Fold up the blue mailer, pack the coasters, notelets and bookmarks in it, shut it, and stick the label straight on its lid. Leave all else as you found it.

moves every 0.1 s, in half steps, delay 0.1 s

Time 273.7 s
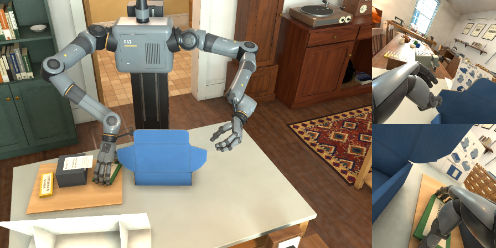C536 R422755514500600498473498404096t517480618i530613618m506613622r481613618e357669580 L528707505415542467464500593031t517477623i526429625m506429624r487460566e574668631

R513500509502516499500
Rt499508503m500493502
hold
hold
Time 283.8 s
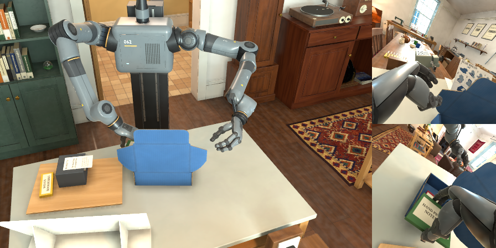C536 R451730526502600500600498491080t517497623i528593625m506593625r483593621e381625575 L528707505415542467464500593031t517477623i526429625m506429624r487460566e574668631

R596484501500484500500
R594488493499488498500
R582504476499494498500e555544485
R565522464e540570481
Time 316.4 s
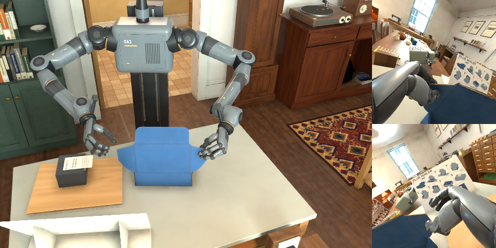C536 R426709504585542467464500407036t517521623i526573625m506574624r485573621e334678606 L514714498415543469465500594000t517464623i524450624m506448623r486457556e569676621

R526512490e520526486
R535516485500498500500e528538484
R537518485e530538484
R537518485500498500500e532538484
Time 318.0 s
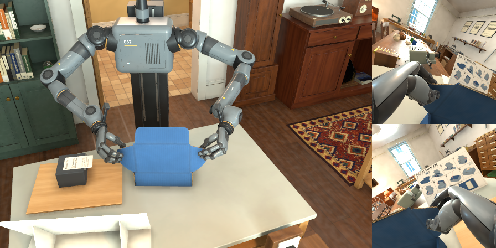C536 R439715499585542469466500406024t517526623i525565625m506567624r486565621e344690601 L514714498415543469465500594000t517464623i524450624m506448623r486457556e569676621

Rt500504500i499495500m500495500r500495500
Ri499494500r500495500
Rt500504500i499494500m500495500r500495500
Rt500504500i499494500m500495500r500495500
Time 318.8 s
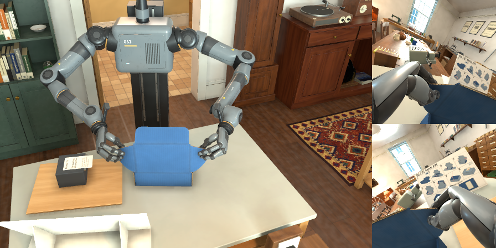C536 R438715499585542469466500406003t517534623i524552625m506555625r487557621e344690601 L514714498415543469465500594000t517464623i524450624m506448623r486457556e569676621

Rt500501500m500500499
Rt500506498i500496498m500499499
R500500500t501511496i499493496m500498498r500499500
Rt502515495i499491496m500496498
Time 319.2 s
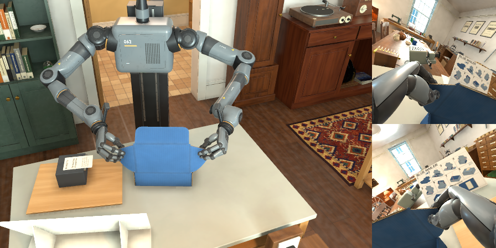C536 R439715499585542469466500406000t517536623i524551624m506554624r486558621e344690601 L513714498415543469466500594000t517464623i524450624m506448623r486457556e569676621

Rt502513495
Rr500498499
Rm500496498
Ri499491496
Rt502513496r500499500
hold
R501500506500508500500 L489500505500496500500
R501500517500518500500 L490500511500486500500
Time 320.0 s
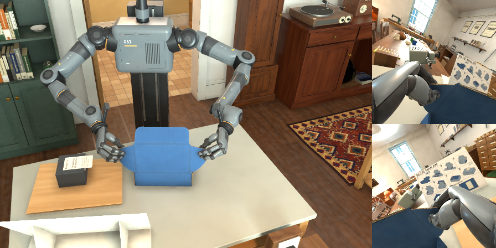C536 R438715499585542467464500407000t517537623i524551624m506554624r487557621e344691601 L513714498416543468465500594000t517464623i524450624m506448623r486457556e568680623

R508500527500524500500e512540521 L497502517501476502500
R514500529500528500500e526556523 L494502520501470502500t502487496
R516500530500534500500e535556519 L490502525500466500500
R521500530499536498500 L482502527498464501500
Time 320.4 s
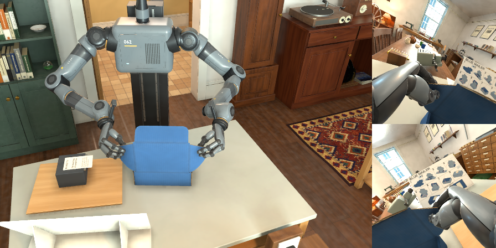C536 R439715504575543450445499417000t516537623i524551624m506554624r486558621e349700606 L512714502424543451446500584000t517463623i524450624m506447623r486457556e557705633

R527500529499534498500r500497499 L477502526499464503500
R534498526501534497500 L471502523501466502500
R539498521501534497500 L467502518500466500500
R539500517500534500500e575528482 L464504513498466501500e400550508
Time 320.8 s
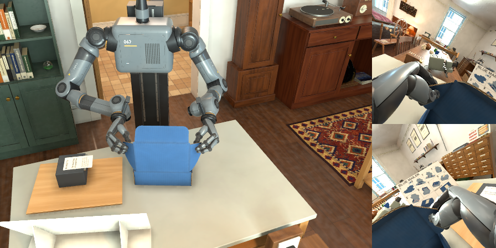C536 R444715509557542430422500437000t517538623i524553625m506553623r487555620e361710606 L508714507442543431423501564000t518463623i524448624m506449622r486457556e535722639

R539500512500534500500t502511496m500498500e580520477 L462504509499466503500m500504498
R541500507499534498500e586516477 L462504505501468502500e420526494
R540500505499534498500 L461504503500470500500e444514489
R531504514500520500500 L470510512500482500500e468508502
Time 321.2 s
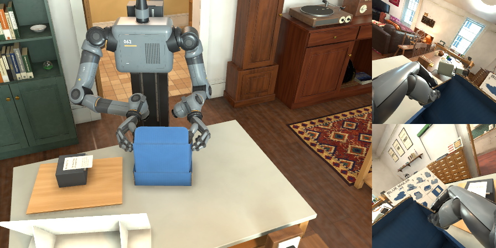C536 R449714510538542418409500458000t518537623i524554625m506552624r487555620e378714601 L504713508459542419411501545000t518464623i524447625m506449622r486457556e519728639

R521512525 L482516522e488504521
R513516532 L486520527e498502532
R513520532502496499500e503518525 L487524528e500502533
R512524530e510526535 L488528526t500488496e500502533
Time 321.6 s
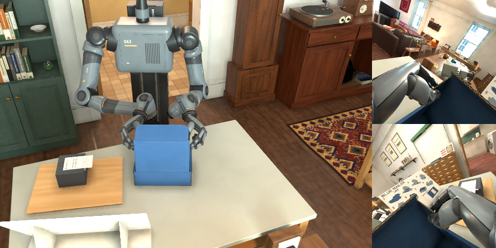C536 R450717516535541416408499461001t518538623i524556626m506554625r487555620e380716604 L503716514462542417409501542000t518463623i524445625m506447623r486457556e517728645

R510526526e507522532 L489530523e499500531
R511528523 L490532520e499498531
R510530522 L489534519e499498529
R509532520t501510497i499485495 L489536519e498498528
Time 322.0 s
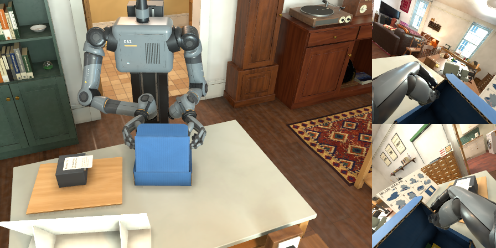C536 R450721522535541416408499461001t517538623i524556626m506554625r487555620e380720610 L503720520462541417409501542000t517463623i524445625m506447623r486457556e517728652

R510534517 L490540516e500498524
R509536514 L490542511e511496519
R510538511e504512522 L491542509e514494515
R509538509e511516532 L492540506e505496515
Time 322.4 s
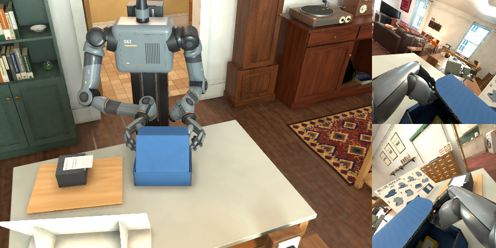C536 R450728525535541416408500461002t517537623i524557626m506553624r487555620e380722614 L502727523462541417409501542001t517463623i524445626m506447623r486457556e517728658

R507536510e506512526 L493538508e501498515
R507524505t501512496i499484494m500499500e502506513 L492526506e500498509
L492516502e504498503
hold
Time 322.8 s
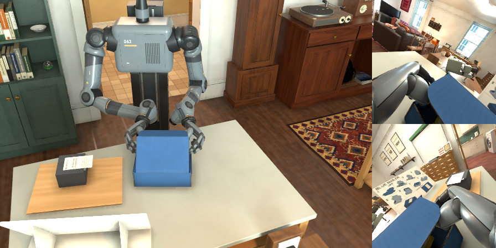C536 R450731526536541416408499461001t516536623i524557626m506552624r487555620e380723618 L502731524462541417409501542001t518463623i524444626m506447623r486457556e517727660

R507514501 Lt500489496i499514495
hold
Rt502510497i499487495m500501500
R506514504t501504499i500495498m500501500
R504512505t500499500i500501500
R503510505i500501500m500501500r500501500
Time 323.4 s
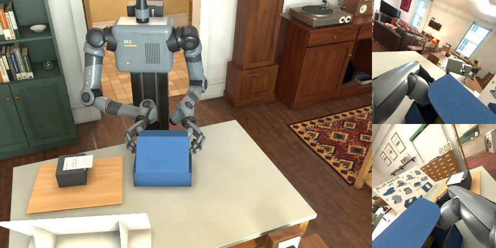C536 R451731527536541416408499460003t516536623i524558626m506553624r487555620e380723618 L502731524462541417409501542001t518463623i524444626m506447623r486457556e517727660

R502510508t500498500i500501500m500502500r500502500
R501508517t500498500i500501500m500503500r500503500
R501506526t500494500i500504499m500506500r499506500 Lm500505498
R501506530t500487500i501513499m500512500r499513501 Li499514494
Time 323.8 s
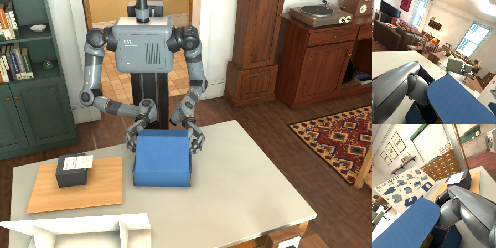C536 R451731530537542417409500460010t516533623i525562627m506556624r486557619e379724620 L502732525461541418409501543000t517463623i524446625m506448623r486457556e517727660

R500504533t501485500i501513497m500514501r499514501 Li499515494m500504499
R485498538t501490500i501511496m500510500r499514502
R465494543t500497500i500503497m500505500r499516501e458500529
R450488544t500502500i500497500r499506501e446494530
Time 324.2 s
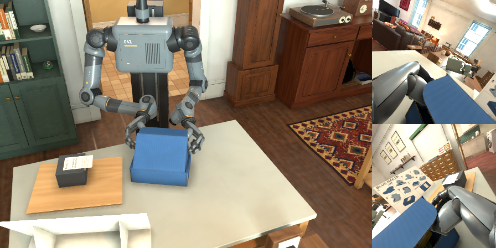C536 R447730539537542417409500460036t517520623i526575623m506570624r485573621e374725625 L502732525461542418410500543000t517464623i524448625m506450623r486457556e517727660

R446488539t500503500r500498500e445492533 L497504499
R465492524t500503500i500496502
R488496508
Rr500498500
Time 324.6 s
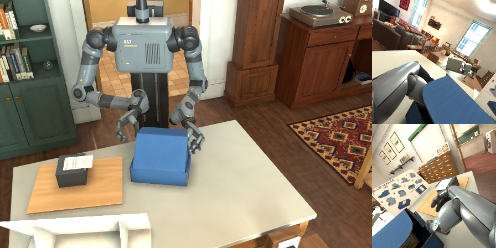C536 R439728545537542417409500459032t517523623i526571625m506571625r485572621e366723630 L502732525461542418410500543000t517464623i524448625m506449623r486457556e517727660

hold
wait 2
R499502498
Lm500501499
R499502498
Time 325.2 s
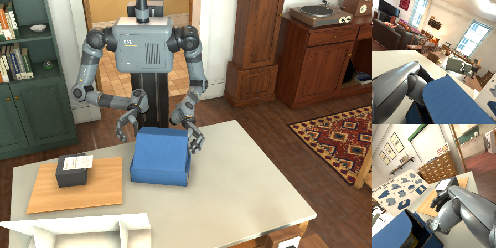C536 R439729544537542417409500460031t517523623i526570625m506571625r485570621e366723630 L502732525461542418410500543000t517464623i524448625m506449623r486457556e517727660

hold
hold
R507490497507490510500t500497500i500502500m500502500r500503500
R514480493515480517500t500492500i501508500m500508500r499508500
R513474496518476518500t500487500i501513500m500513500r499513500
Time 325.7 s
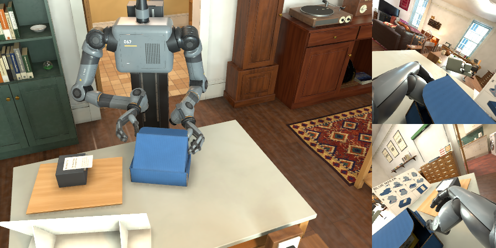C536 R441726544541551424413496451040t517519623i526575625m506575625r485576621e366723628 L502732525461542418410500543000t517464623i524448625m506449623r486457556e517727660

R509470500518476520500t500483500i502516500m500516500r499515500
R508468503517476521500i501512500m500512500r499512500e487486473
R509468505517476521500e488484470
R509466505518476520500e496486469
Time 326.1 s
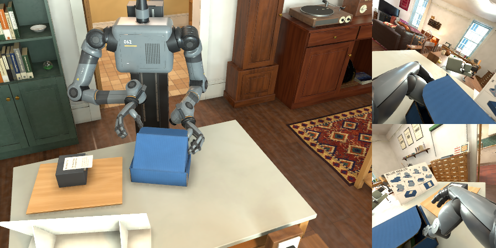C536 R443720545544565438423491436068t517505624i527589625m506589625r484589621e363720623 L502732525461542418410500543000t517464623i524448625m506449623r486457556e517727660

R510466502518478518500e502488466
R514468498518478518500e510486460
R519468493518476520500
R526470490517476521500
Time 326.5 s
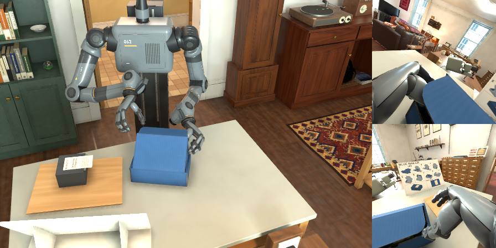C536 R446714545543579456438491422069t517504623i527589625m506590625r484590621e364717614 L502732525461542418410500543000t517464623i524448625m506449623r486457556e517727660

R531472485517476521500
R534474479518476520500
R539474475518476518500
R543478470518478518500
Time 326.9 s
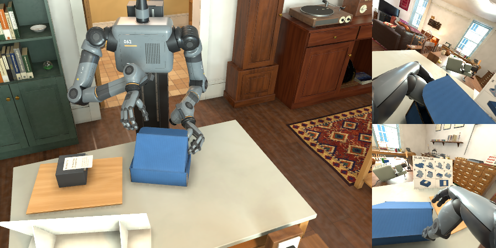C536 R455708541536591477457494410070t517504623i527589625m506590625r484590621e373712602 L502732525461542418410500543000t517464623i524448625m506449623r486457556e517727660

R548482466518478518500
R551486462516476519500e548458442
R551490462516476519500
R550494461518476518500
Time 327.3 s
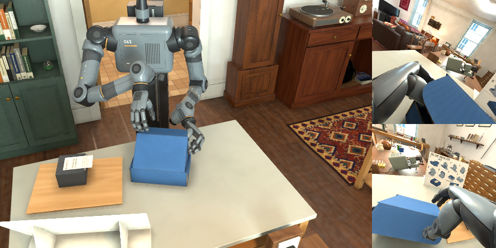C536 R464706535525596493472500404070t517504623i527589625m506590625r484590621e384704589 L502732525461542418410500543000t517464623i524448625m506449623r486457556e517727660

R550496461518476518500
R546500462516476519500e539442457
R540504468516476519500e528432456 Lt502487496i499514494m500501500
R528508475516476519500e520436464
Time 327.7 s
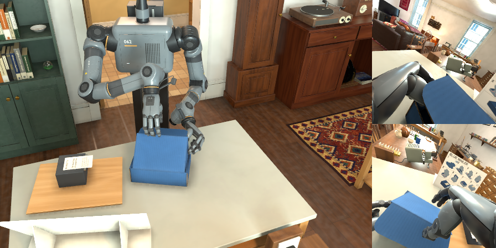C536 R474706528510599510490511401070t517504623i527589625m506590625r484590621e394691579 L502732525461542418410500543000t517464623i524448625m506449623r486457556e517727660

R519510484515478517500e516446473
R509506491509488509500e510468484
Re500490496
hold
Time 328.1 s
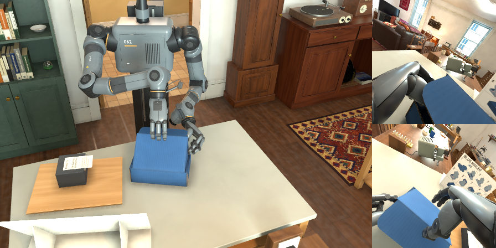C536 R476707526500598518499518402070t517504623i527589625m506590625r484590621e396683575 L502732525461542418410500543000t517464623i524448625m506449623r486457556e517727660

hold
R500512504500502500500
R500524509500506500500
R499526512500508500500
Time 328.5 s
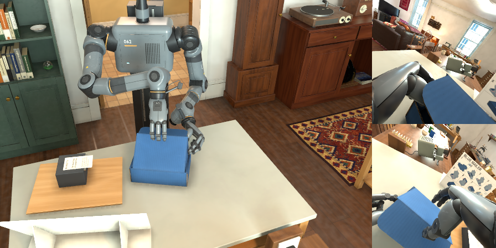C536 R476710527501598518496518402070t517504623i527589625m506590625r484590621e396685576 L502732525461542418410500543000t517464623i524448625m506449623r486457556e517727660

R497524512502506499500
R497526512503506501500
R499526512501508502500
R499524512500508500500e495508503
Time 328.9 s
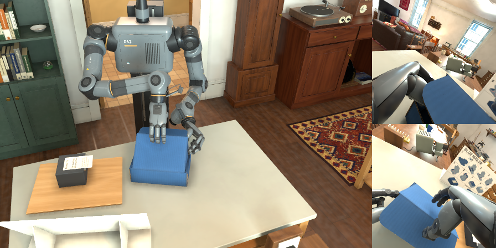C536 R476715530501598518491518402070t517504623i527589625m506590625r484590621e395688578 L502732525461542418410500543000t517464623i524448625m506449623r486457556e517727660

R499522512502506499500e489502501
R499514507e493498499
hold
hold
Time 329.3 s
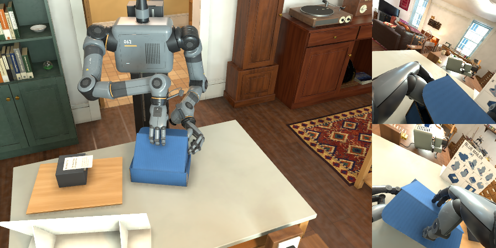C536 R476718532502598519489519402070t517504623i527589625m506590625r484590621e394688578 L502732525461542418410500543000t517464623i524448625m506449623r486457556e517727660

L500502500t501491497i499510496m500500499
L501500502t500497499i500503499m500500499
L504500503t500501500i500499500m500499500
L503498507t500501500i500499500m500499501
R500500500 L503498516t500501500i500498500m500498501
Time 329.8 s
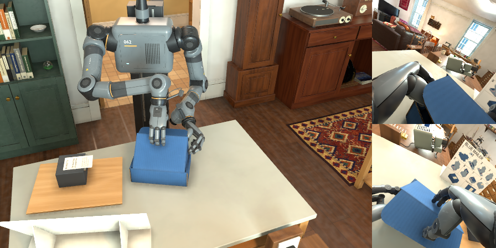C536 R476718531502598519489519403070t517503623i527589625m506590625r484590621e394688578 L502732525461542418410500543002t517467623i524447625m506448623r486457556e518727661

L503496525t500502500i500498500m500497501
L501496530t500505499i501493499m500492500r500501502
L506496535t500511500i501486500m500486501r500501505
L523492538t500511500i501486500m500485501r500502506e516484539
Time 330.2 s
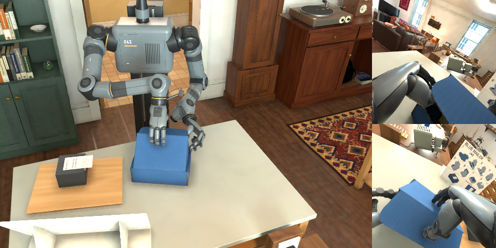C536 R476718531502598519489519403070t517503623i527589625m506590625r484590621e394688578 L504731533461542418410500543020t517474623i525437625m506438624r487459560e518725668

Rt500501500 L538488537499502498500t500506500i501490500r500502506e529478542
L531492523492512493500t500501500r500501505e534478535
L517496507488522488500r500500504
L509500500486528485500
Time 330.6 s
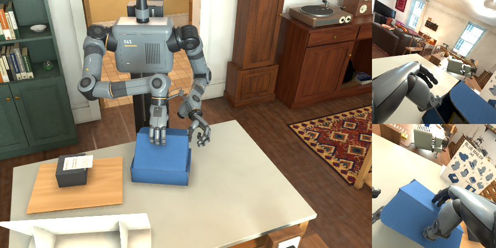C536 R476718532502598519489519403069t517504623i527589625m506590625r484590621e394688578 L509729537456541420414507551030t517477623i526430625m506430625r487460565e525721675

L508500498483528484500
L507500497484528485500
L506500495486528485500
L506502495486528485500
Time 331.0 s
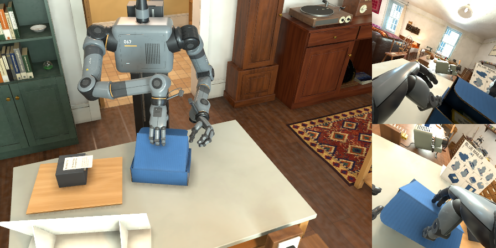C536 R476718532502598519489519403069t517504623i527589625m506590625r484590621e394688578 L510729536443538427431526568030t517477623i526430625m506430625r487460566e528720676

L505504493484530485500
L505502491484530485500
L505502491486528485500
L505502491486528485500
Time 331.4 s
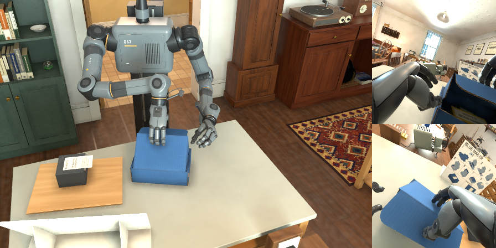C536 R476718531502598519489519403069t517504623i527589625m506590625r484590621e394688578 L511730535433537436449539576030t517477623i526430625m506430625r487460566e526722671

L505502491484528485500e506508466
L504502489484528485500e511508462
Rt500500501 L503502488486528485500e520504459
L503500488486528485500
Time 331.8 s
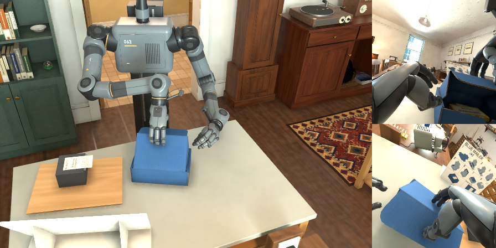C536 R476718531502598519489519403069t517504624i527589625m506590625r484590621e394688578 L511731533424539448474555579030t517477623i526430625m506430625r487460566e529723663

L505500487486528485500
L505500487484528485500
L503500488483528484500
Rt501500499 L503500488485528483500
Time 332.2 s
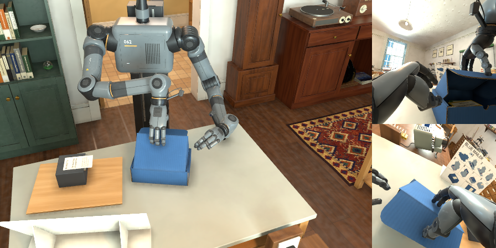C536 R476718531502598519489519403069t517504624i527589625m506590625r484590621e394688578 L512731531419542459495566575030t517477623i526430625m506430625r487460566e535722652

Rt500501500i500499500m500499500 L503500488486528485500
Rt500508500i500495500m500497500 L506500488486528485500
Rt500514500i499491500m500495500 L506500488486528485500
Rt501511500i500493500m500496500 L504498489486528485500
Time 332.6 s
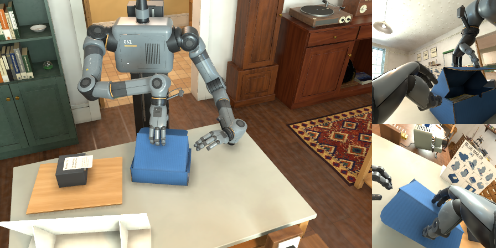C536 R476718531502598519489519402062t517509624i527586625m506589625r484590621e394688578 L513731529417548471519573566030t517477623i526430625m506430625r487460566e541719640

Rt501506500i500498500m500498500 L504498489486528485500
Rt500501500i500496500m500493500r501488500 L504498489485528483500
Rt500500499 L504498489485528483500
Rt500498500i500497500m500494500 L502498490486528485500
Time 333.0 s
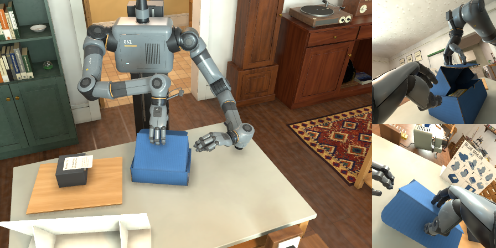C536 R476718531502598519489519402053t517513624i527582625m506584625r484581621e394688578 L514731527418555483541576550030t517477623i526430625m506430625r487460566e545713627

Rt500500499i500498500m500495500r501495500 L502498490486528485500
Rr500496500 L503498492485528483500
Rt500494500i501507500m500506500r499512500 L504498494485528483500
Ri501508500 L504498494486528485500
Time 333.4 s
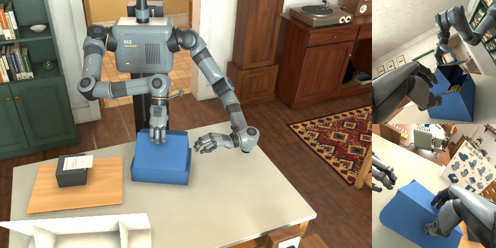C536 R476718531502598519489519402053t517512623i527582625m506582625r485578621e394688578 L515731526423563493559575531030t517477623i526430625m506430625r487460566e546707615

Rt500493501m500507500 L502498495486528485500
Rt500498500i500501500m500501500r500502500 L502498495485528483500
Rt500497500i500502500m500502500r500501500 L502500495485528483500
Rr500501500 L500502496486528485500
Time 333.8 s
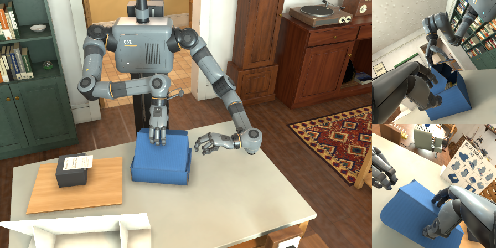C536 R476718532502598519489519403066t517506624i527588625m506588625r484589621e394688578 L515732525430572501572569508030t517477623i526430625m506430625r487460566e545700603

L498508496487526486500
L487514500493516490500
L472520502
L467524505
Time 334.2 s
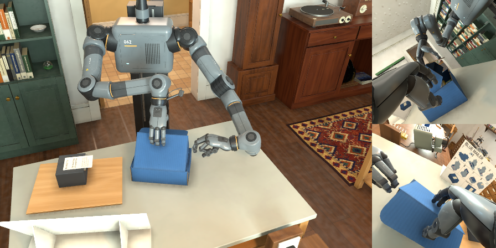C536 R476718531502598519489519403069t517504624i527589625m506590625r484590621e394688578 L513735524436577505577564494030t517477623i526430625m506430625r487460566e542697598

L469522504
L479512501
hold
hold
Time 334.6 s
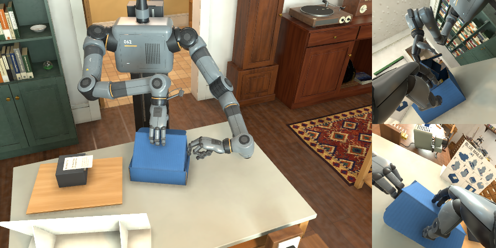C536 R476718531502598519489519403069t517504624i527589625m506590625r484590621e394688578 L508738525436577505576564495030t517477623i526430625m506430625r487460566e542699599

hold
L499506503m500499500
L496514506
L495516507
R498500501498500501500 L495514507
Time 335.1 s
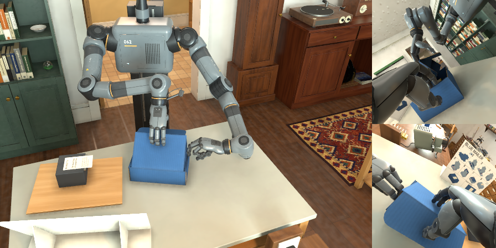C536 R476718532502598519489519403070t517504624i527589625m506590625r484590621e394688578 L508740526436576505576564495030t517477623i526430625m506430624r487460566e541700600

R495504507489500501500 L495516507500498500500
R493508512479498501500 L493520508
R493510514473498504500t500500499 L493520508501500497500
R494512512470498503500 Li500503500
